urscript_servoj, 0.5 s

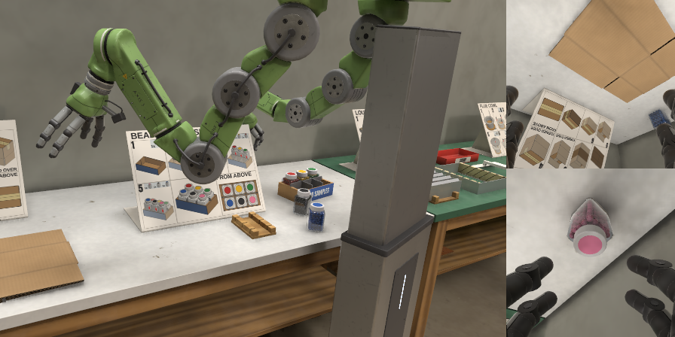R joints 5 30 11 62 121 114 115, 641 -337 140, 13 -38 -92, 94 33 0, 66, tips 19 -41 147, 18 41 146, -18 41 147, -18 -42 147. L joints 37 38 -28 135 107 165 2, 477 486 302, 39 25 -89, -41 91 8, 126, tips 18 74 147, 18 -74 147, -18 -74 147, -18 74 147. Torso joints 848. Base. Camera -503 1000 594, 61 -73 -30, -76 -65 7
servoj([0.0858, 0.5288, 0.1989, 1.0745, 2.1141, 1.9874, 2.0095]) # right
rq_move(121) # right
set_thumb([0.019, -0.041, 0.147]) # right
set_index([0.018, 0.041, 0.146]) # right
set_middle([-0.018, 0.041, 0.147]) # right
set_ring([-0.018, -0.042, 0.147]) # right
servoj([0.6479, 0.6710, -0.4829, 2.3596, 1.8615, 2.8859, 0.0358]) # left
rq_move(0) # left
set_thumb([0.018, 0.074, 0.147]) # left
set_index([0.018, -0.074, 0.147]) # left
set_middle([-0.018, -0.074, 0.147]) # left
set_ring([-0.018, 0.074, 0.147]) # left
set_torso([0.848])
set_base([0.000, 0.000, 0.0000])

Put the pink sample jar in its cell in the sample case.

servoj([0.1141, 0.5816, 0.0916, 0.9800, 2.2238, 1.7675, 2.1576]) # right
rq_move(147) # right
set_thumb([0.019, -0.035, 0.147]) # right
set_index([0.018, 0.035, 0.146]) # right
set_middle([-0.018, 0.035, 0.147]) # right
set_ring([-0.018, -0.036, 0.147]) # right
servoj([0.6489, 0.6723, -0.4852, 2.3607, 1.8590, 2.8894, 0.0318]) # left
set_base([0.000, 0.000, 0.0002])
